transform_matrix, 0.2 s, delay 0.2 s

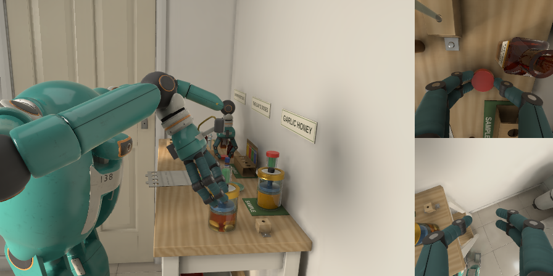R 514 -246 215, 56 0 -83, 0 -100 0, 42, tips 0 -30 146, 12 29 147, -12 29 146. L 385 649 26, 0 0 -100, 95 33 0, 33, tips 0 25 145, 12 -25 146, -12 -25 146. Base. Camera 608 -835 466, -20 95 -23, 98 22 4
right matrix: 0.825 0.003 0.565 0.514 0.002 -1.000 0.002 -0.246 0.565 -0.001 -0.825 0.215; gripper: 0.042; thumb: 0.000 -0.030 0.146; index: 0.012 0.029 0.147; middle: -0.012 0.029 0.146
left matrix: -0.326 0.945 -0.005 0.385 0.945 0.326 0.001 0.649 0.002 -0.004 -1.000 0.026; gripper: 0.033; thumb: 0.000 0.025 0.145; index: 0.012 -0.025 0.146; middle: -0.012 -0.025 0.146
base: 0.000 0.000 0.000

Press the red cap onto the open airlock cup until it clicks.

right index: 0.012 0.030 0.147
left matrix: -0.236 0.972 -0.007 0.382 0.972 0.236 0.000 0.627 0.002 -0.007 -1.000 0.115; gripper: 0.018; thumb: 0.000 0.002 0.136; index: 0.012 -0.008 0.141; middle: -0.012 -0.008 0.140
